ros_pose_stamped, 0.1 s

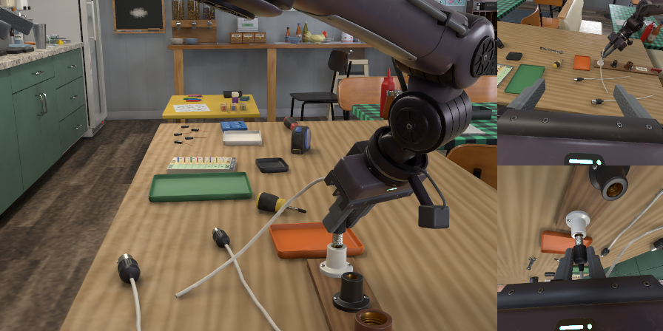R 634 -320 88, 26 58 -77, -91 41 1, 21. L 457 96 335, 59 -66 -47, -74 -67 0, 110. Camera -12 -623 357, 79 55 -27, 57 -82 -1
right_pose: {position: {x: 0.6337, y: -0.3202, z: 0.0876}, orientation: {x: -0.510, y: 0.790, z: 0.187, w: 0.284}}
right_gripper: {position: 0.0210}
left_pose: {position: {x: 0.4565, y: 0.0963, z: 0.3351}, orientation: {x: 0.782, y: -0.349, z: 0.472, w: 0.209}}
left_gripper: {position: 0.1100}

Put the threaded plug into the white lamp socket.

right_pose: {position: {x: 0.6339, y: -0.3205, z: 0.0803}, orientation: {x: -0.511, y: 0.790, z: 0.187, w: 0.284}}
right_gripper: {position: 0.0143}
left_pose: {position: {x: 0.4561, y: 0.0962, z: 0.3352}, orientation: {x: 0.781, y: -0.349, z: 0.473, w: 0.209}}
